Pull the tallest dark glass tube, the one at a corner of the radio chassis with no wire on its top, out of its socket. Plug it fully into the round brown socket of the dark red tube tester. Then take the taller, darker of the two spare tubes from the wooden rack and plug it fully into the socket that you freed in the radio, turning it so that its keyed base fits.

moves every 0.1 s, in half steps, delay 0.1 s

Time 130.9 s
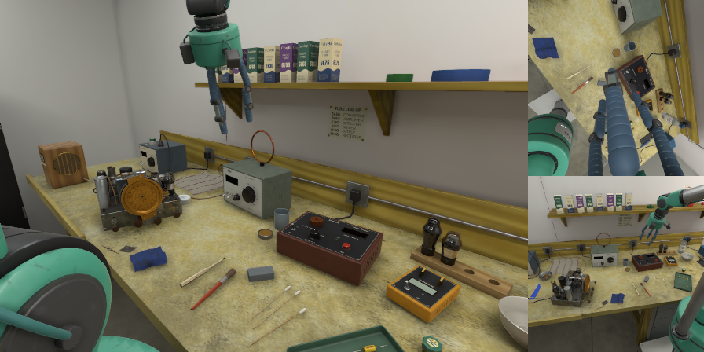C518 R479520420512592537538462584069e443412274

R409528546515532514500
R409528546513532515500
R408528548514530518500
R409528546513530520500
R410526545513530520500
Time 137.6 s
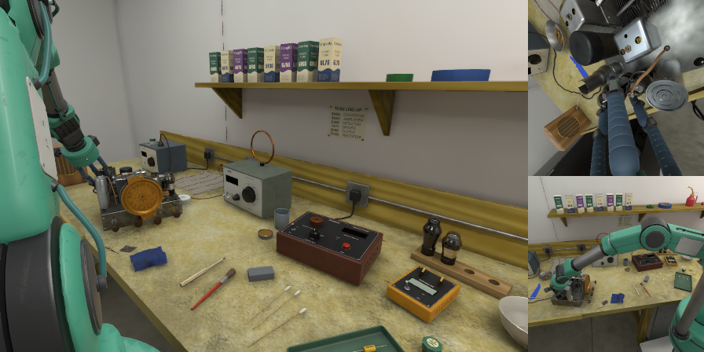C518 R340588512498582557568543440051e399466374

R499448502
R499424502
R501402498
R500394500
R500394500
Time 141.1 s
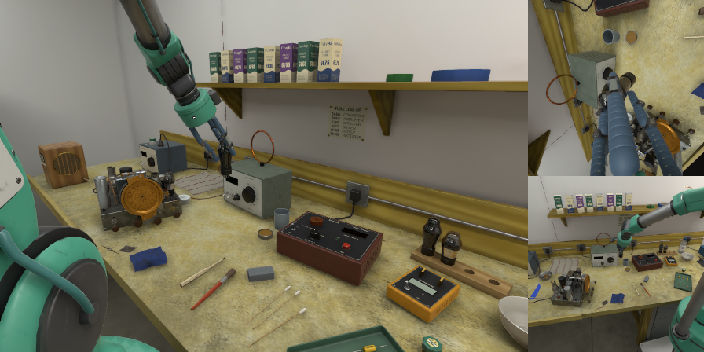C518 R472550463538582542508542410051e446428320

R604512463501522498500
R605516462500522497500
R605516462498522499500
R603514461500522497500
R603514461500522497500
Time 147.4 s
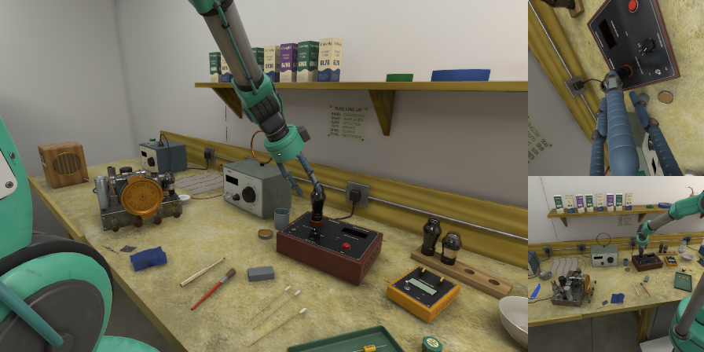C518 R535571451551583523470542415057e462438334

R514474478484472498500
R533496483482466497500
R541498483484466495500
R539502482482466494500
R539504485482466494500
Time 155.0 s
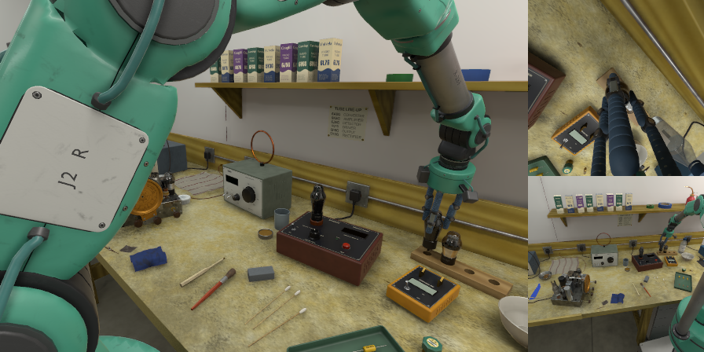C518 R625592432509597524572477566047e527456349

R454420478503512500500
R434430465504520501500
R422438458506522502500
R417438457506522502500
R416442456504524501500
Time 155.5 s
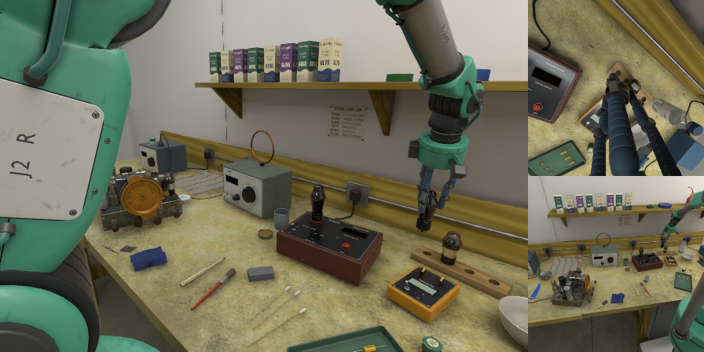C518 R613575425513595527579474555047e513441340

R414442457504524501500
R415442460506524502500
R414442464506522502500
R409446471505522504500
R404450477505522504500
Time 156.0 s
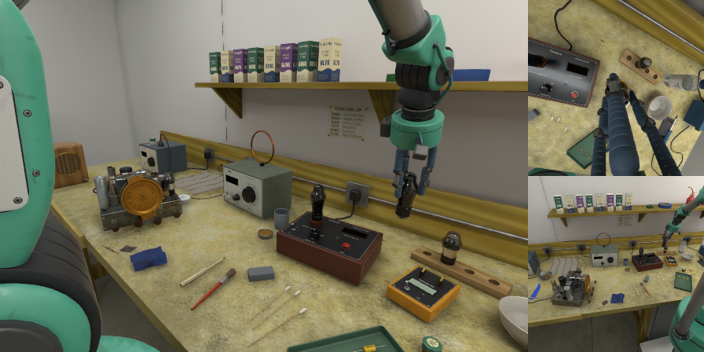C518 R591560415520594529589470535047e490425325

R400456489508520503500
R398462498508516503500
R396466511508514503500
R395474523508514506500
R394482533508510506500
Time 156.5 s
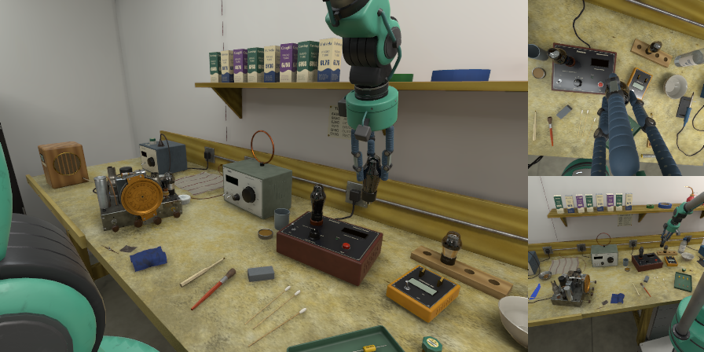C518 R562548413524592532594470516047e464416309

R397486539509508504500
R399492546509506504500
R400494549508506506500
R400496552508504506500
R400496552507504508500
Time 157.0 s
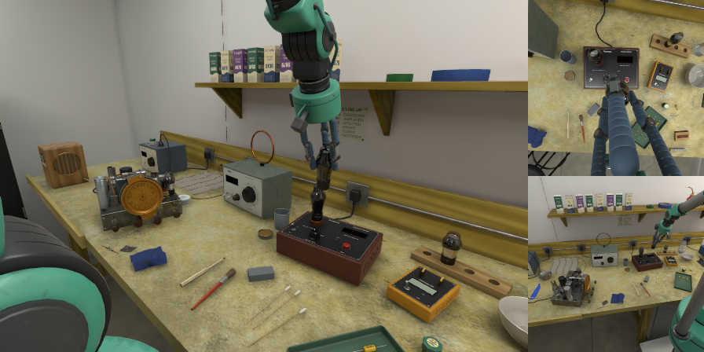C518 R537545422524590536596472507047e456415305

R398494551508504509500
R400494552507504508500
R399496553506504509500
R397496552506504509500
R400496552506506509500
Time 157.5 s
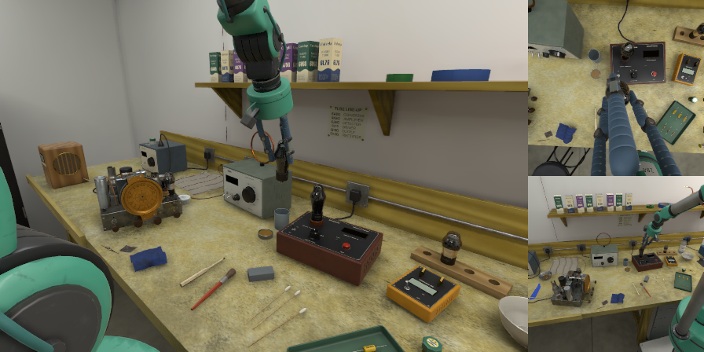C518 R511544435521589540597476500047e452414303

R398496551503504510500
R397496552503504510500
R399496553501504511500
R397496552501506511500
R397494552501506511500
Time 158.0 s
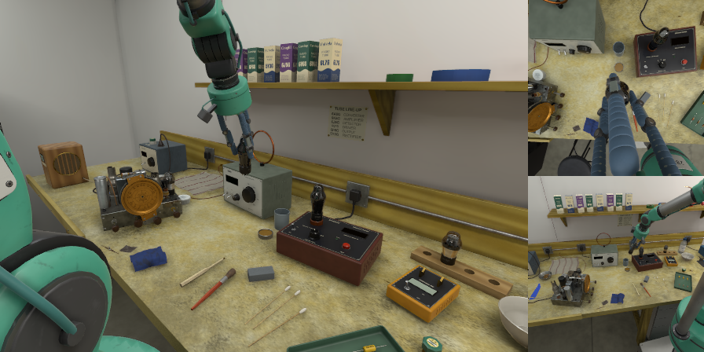C518 R485543448518589541598483494047e451415308

R398498551500506510500
R400496552498506509500
R400496552497508508500
R398496551497508508500
R398496551496508509500
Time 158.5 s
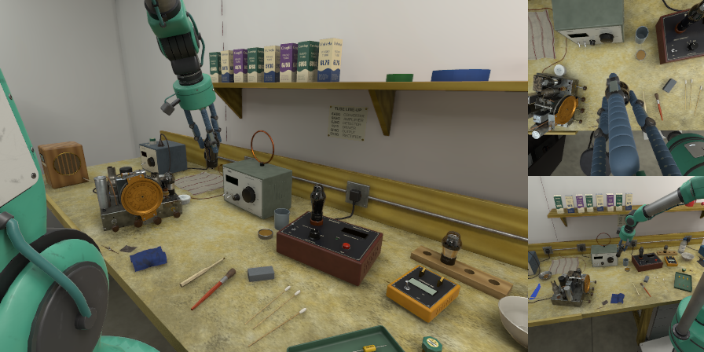C518 R459542460514591539599490487047e448416318

R400496549494508508500
R400496552494510508500
R398496551492512507500
R400496549494512505500
R400496549492512504500
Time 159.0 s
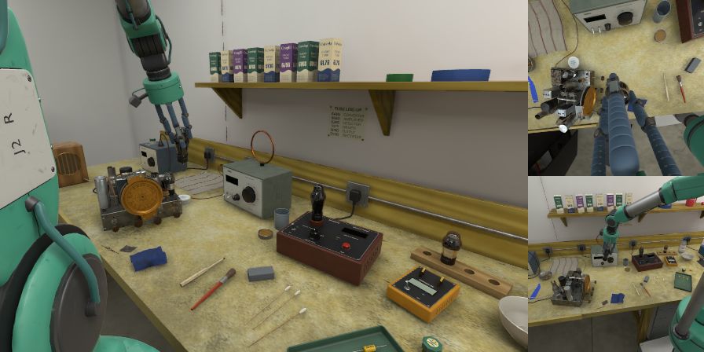C518 R432541473513594532597494478047e441419334

R401496547490512503500
R401494547490512503500
R401496547492514501500
R401496547492514501500
R402496549491516498500
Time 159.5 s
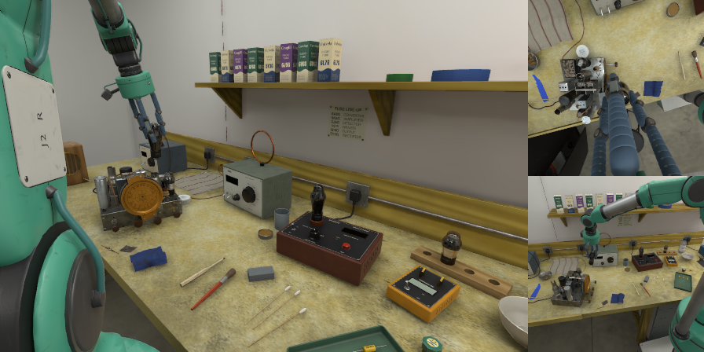C518 R406540485515596522594493467047e429427353

R404496547490516497500
R405498546490516497500
R408498545491516496500
R414496540491516496500
R419496536491514496500
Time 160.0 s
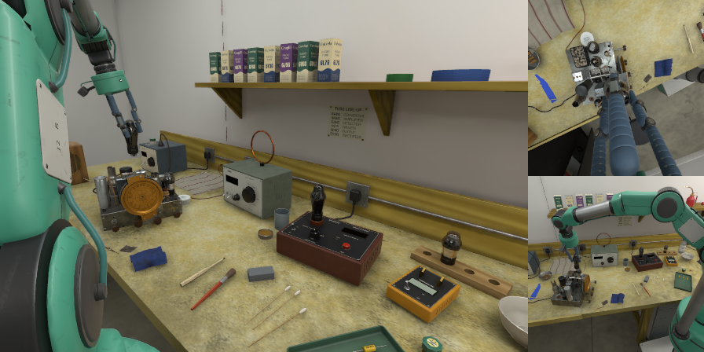C518 R381539497520597510588486454047e413442374

R428498535491512496500
R434504530492510497500
R438510528494510498500
R441514528496508499500
R438526525497506498500
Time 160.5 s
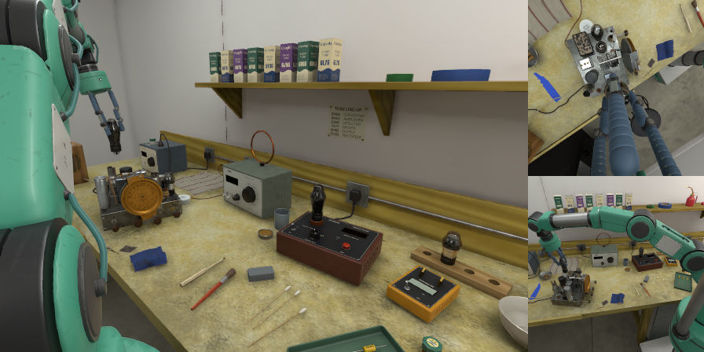C518 R361539506525597499581479446047e399463392

R432540523498504499500
R436548521
R443548519500500500500
R455542513
R468530509
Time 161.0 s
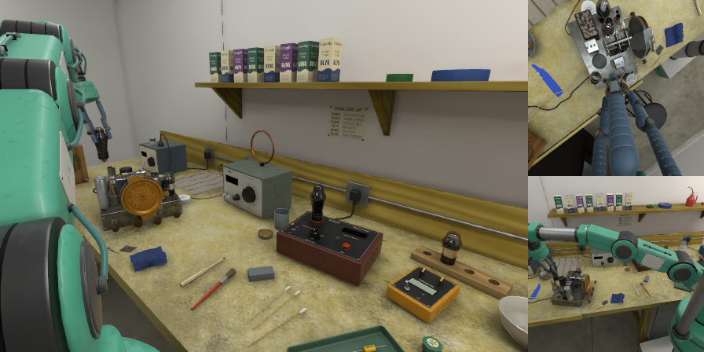C518 R343550512526597496579477443047e385492404

R485514506
hold
hold
R501500498
hold
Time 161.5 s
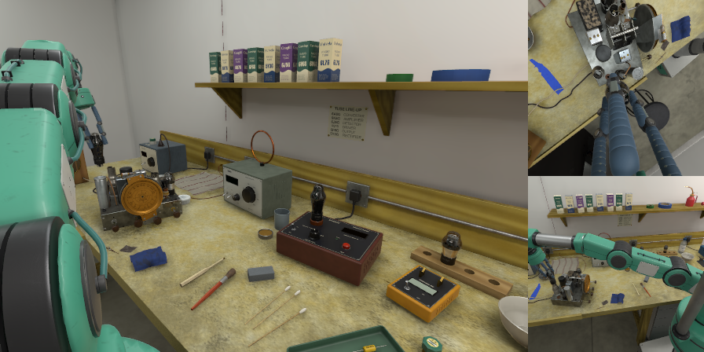C518 R340553513526597496579477443047e383497405

R501508498500498500500
R501520498500492500500
R501536498499488502500
R500552500500488503500
R503568500
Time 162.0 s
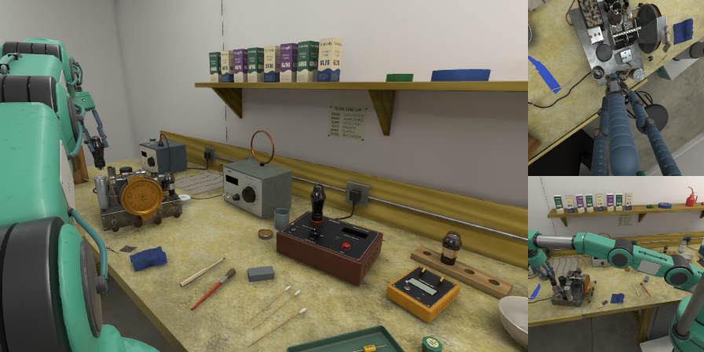C518 R340559513525597497582477448047e384493404

R501572498
R500574500500498500500
R500574500
R500568500
R498556499
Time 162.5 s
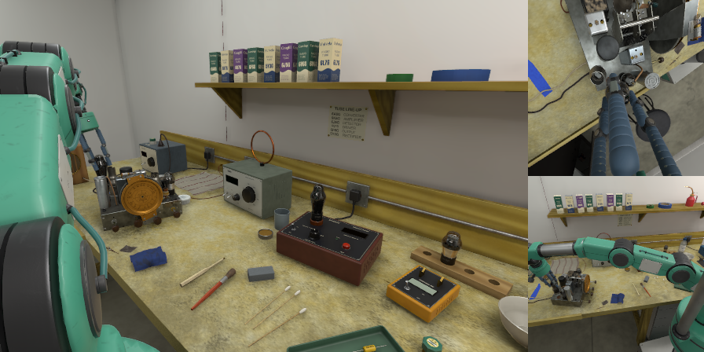C518 R341577513525597498584477450047e384495404

R498538499
R500524500
R500520500
R500520500
R501518498
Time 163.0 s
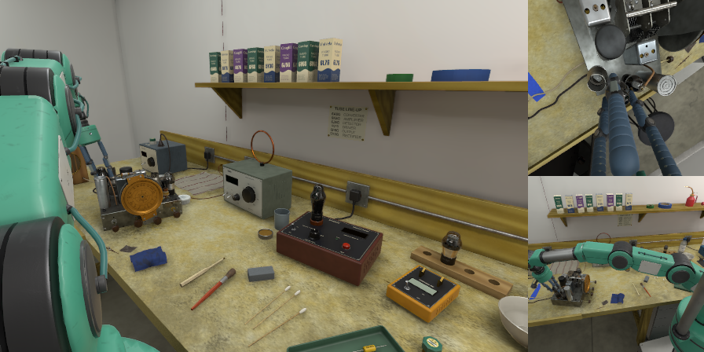C518 R340587513525597498584477450047e384498404

R503518500
R504522498
R504528498
R506530495
R506534495
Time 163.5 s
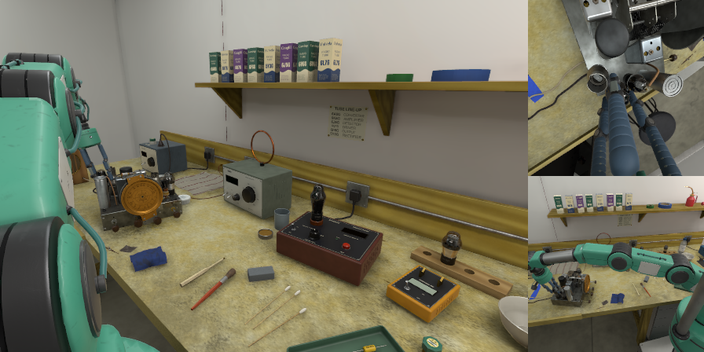C518 R340590513525597498584478450047e384499405

R506536495
hold
hold
R506522495
R507510498
R507502498
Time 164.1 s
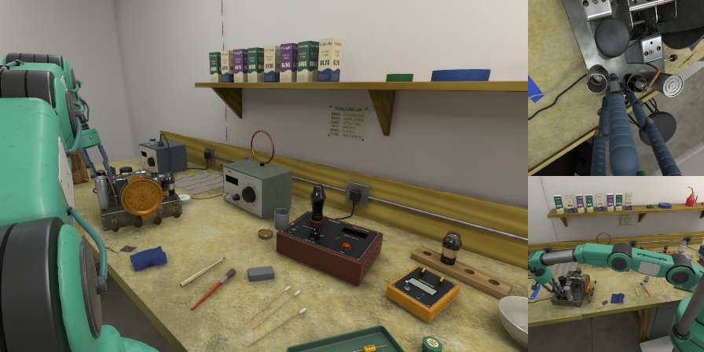C518 R340590513525597498584478450047e384499405

R507496498
R507494498
hold
hold
hold
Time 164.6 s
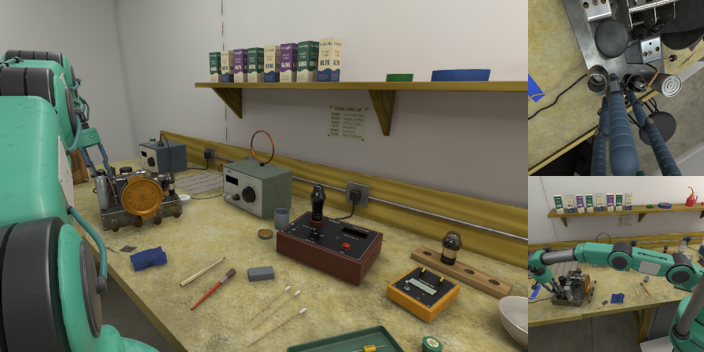C518 R340589513524597499584478450047e384498404

R504488498
R504476498
R503468500
R500472500e500502500
R500486500
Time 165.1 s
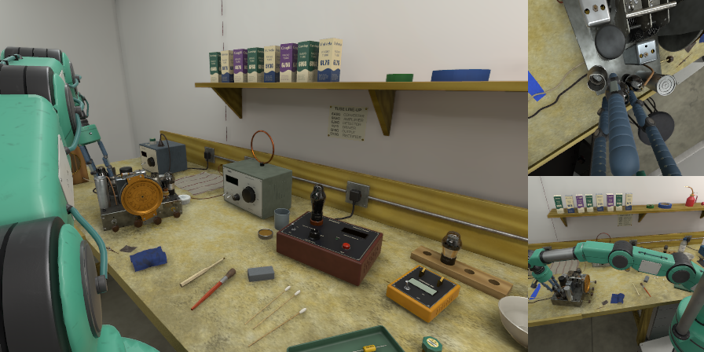C518 R340585513525597499584478450047e384497404

hold
hold
hold
hold
R500502500500504500500
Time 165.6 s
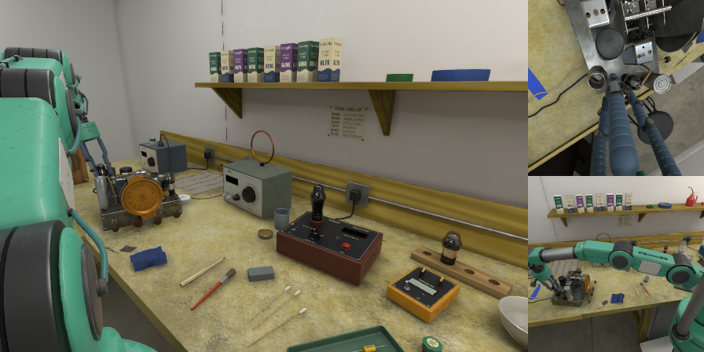C518 R340584513525597498584477450047e384497404

R500504500502506501500
R499508502500508503500
R500506500500508503500
R502510501
R500510500502502501500
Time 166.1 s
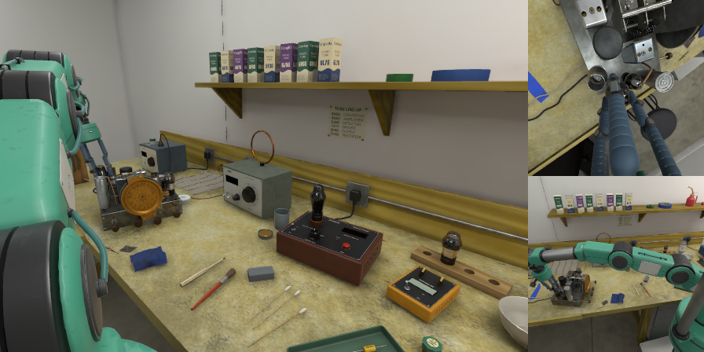C518 R340585513524597497581479446047e384498404

R500510500
R500510500
R500512500
R501510498
R501508498
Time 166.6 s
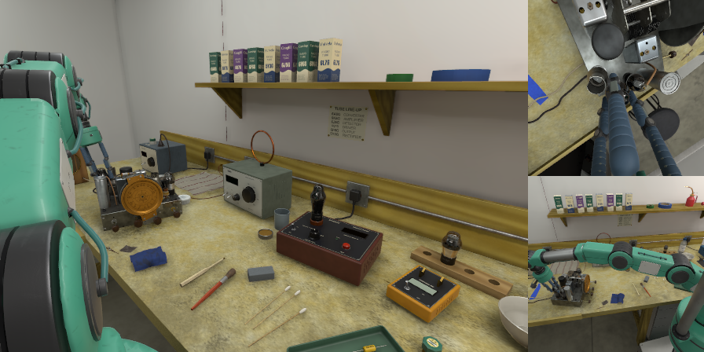C518 R340588513523597498581479445047e385499405

R500504500
hold
hold
R500500500501500498511
R500500500500500500500
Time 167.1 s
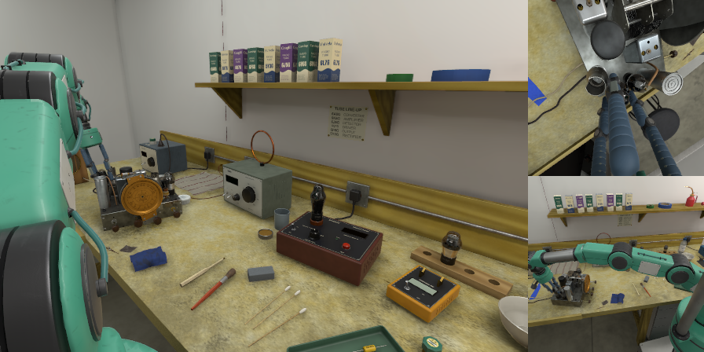C518 R340589513523597497581479445047e385499405

hold
hold
hold
R501500498
hold
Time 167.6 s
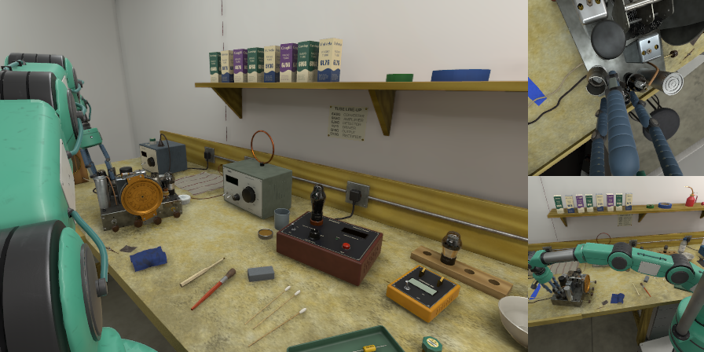C518 R340590513523597497581479445057e384499405

hold
hold
R503500500501504498500
R501500498501508498500
R501498498501514498500
R500498500504522498500
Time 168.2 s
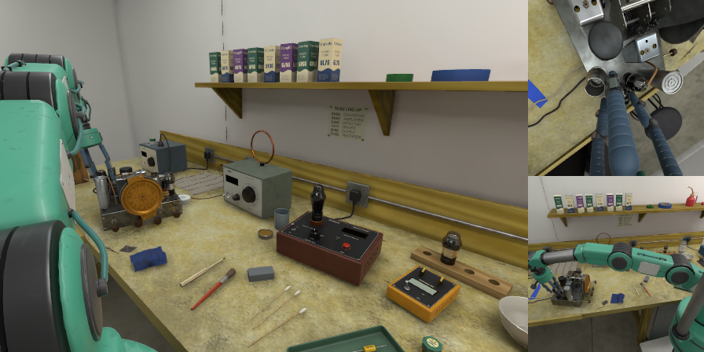C518 R340590513524597497578479442058e384500405

R500498500505528496500
R500500497504528495500
R501500498502522497500
R500496500503514500500
R500496500503508500500
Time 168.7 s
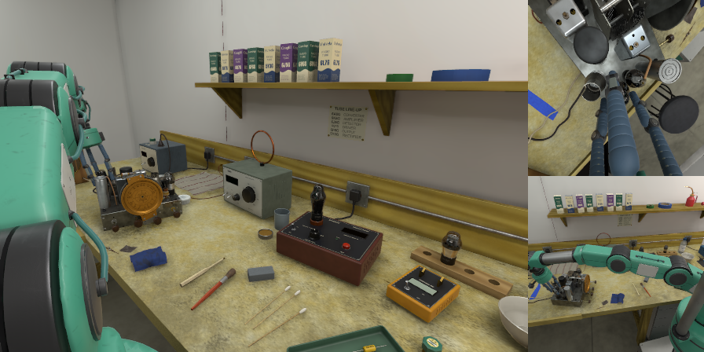C518 R340589513525597495563479425058e384503406

R500500500500504500500
hold
hold
hold
hold
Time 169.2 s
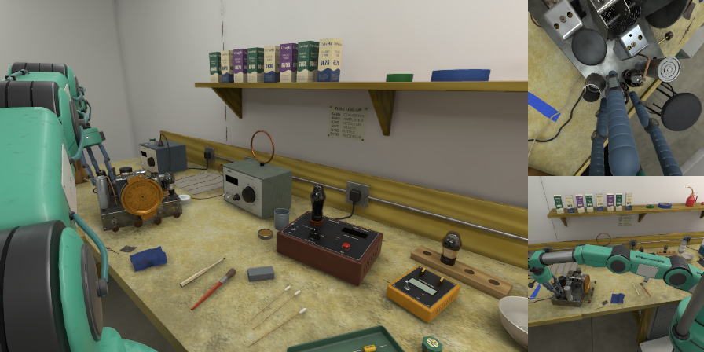C518 R340589513525597494561480424058e384504406

R500498500500500500477
hold
hold
R501500498
hold
hold
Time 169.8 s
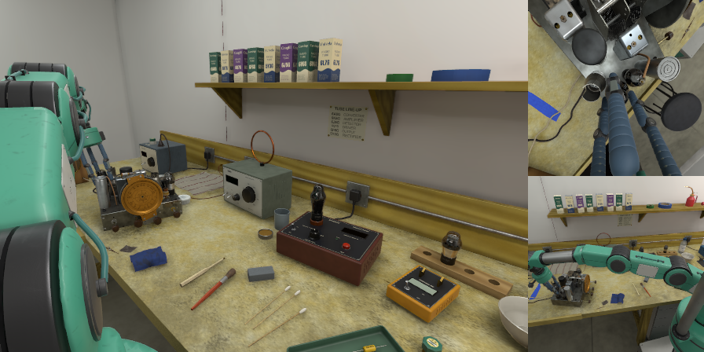C518 R340589513525597494561480424049e384503406

hold
hold
R500500500501490498500
R500500500501480498500
R501504498
R501512498500494500500
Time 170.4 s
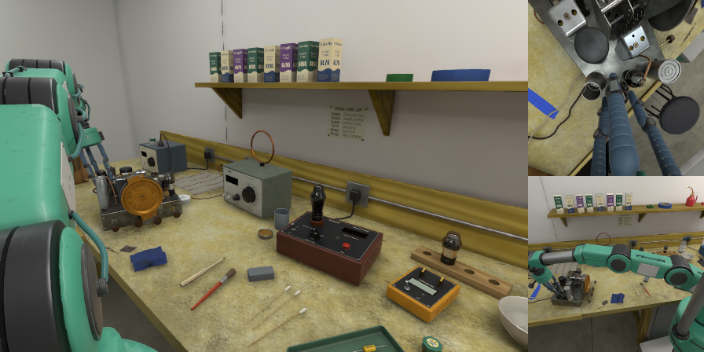C518 R340589513526597497566480428049e383501405

R501516498
R501522498
R502528497
R502530497
R502534497
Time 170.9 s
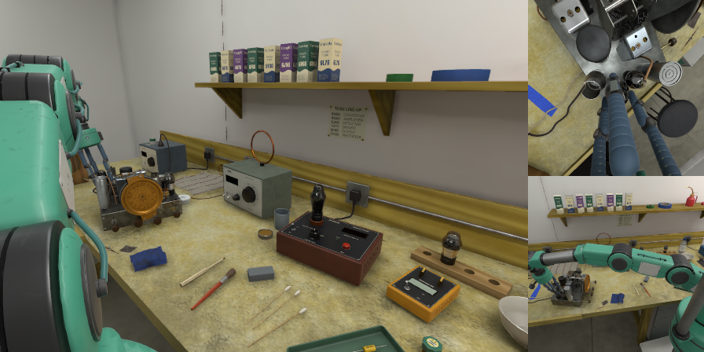C518 R340589513525597498568481430049e384500405

R502538497
hold
hold
R501526498
R501512498
R502504501
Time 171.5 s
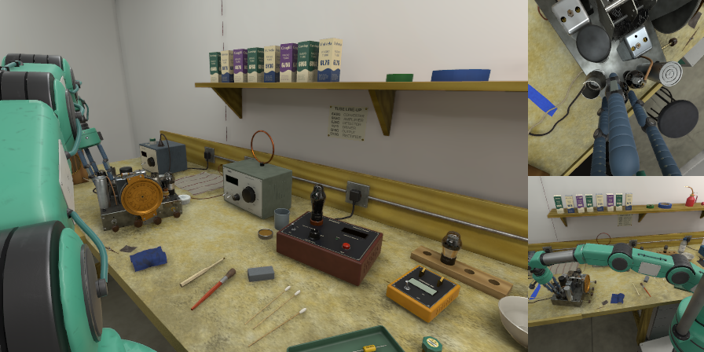C518 R340589513526597498568481430048e383500404

R502496501
hold
hold
R502492501
R502490501
hold
hold
R500498500500500500500
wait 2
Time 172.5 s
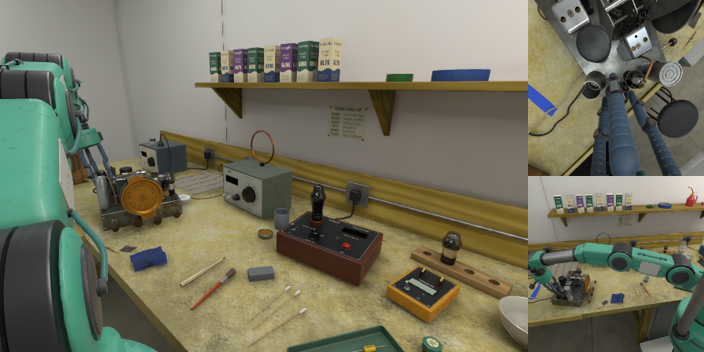C518 R340589513525597498568481430048e384499404

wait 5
R500500500500500500518
hold
hold
hold
hold
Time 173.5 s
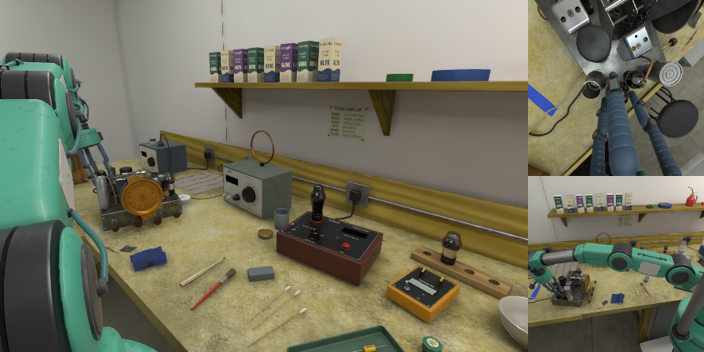C518 R340589513526597498568481430062e384499404

hold
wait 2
R497480500498500499500
R493460502
R488440503
R484432501
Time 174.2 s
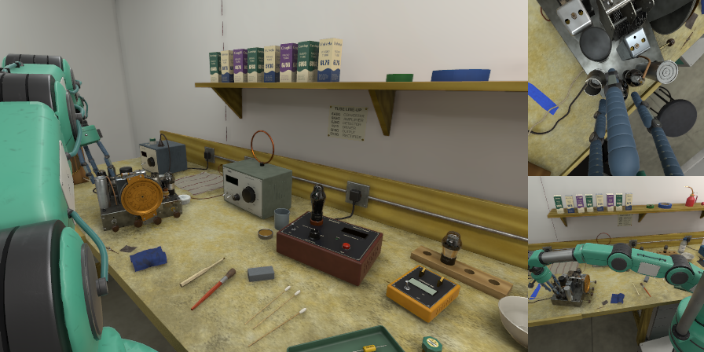C518 R339585513526597498568480430067e383500405

R481416498
R484406491
R501414473
R517430455
R526442447
